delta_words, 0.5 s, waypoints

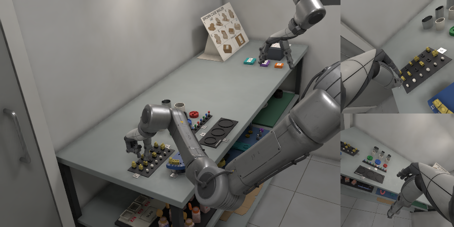R 359 535 1306, 0 100 0, -72 0 70, 104, tips 9 -10 133, 25 112 135, 7 113 135, -11 113 131. L -164 770 1094, 1 100 1, 78 0 -63, 6, tips 16 -34 134, 17 -66 135, 7 -47 81, -11 -44 72. Base. Camera 843, -4 48 88, 100 8 0

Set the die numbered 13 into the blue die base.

R right 0 L left 11 down 26 away 2 ccw 7 tipleft 1 close 1t500500500i500500500m500500499r500499500 B500500500
